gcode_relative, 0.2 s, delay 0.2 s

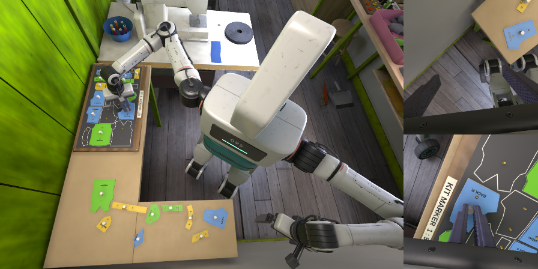R 136 -580 42, 0 0 -100, 77 -63 0, 12. L 301 279 200, 0 0 -100, 0 -100 0, 128. Base. Camera 440 -27 958, -39 -14 -91, -51 86 9

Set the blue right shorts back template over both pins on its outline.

T1 G91 G1 X0.2 Y-0.1 Z-0.4 A0.0 B0.0 C0.0 S26.1
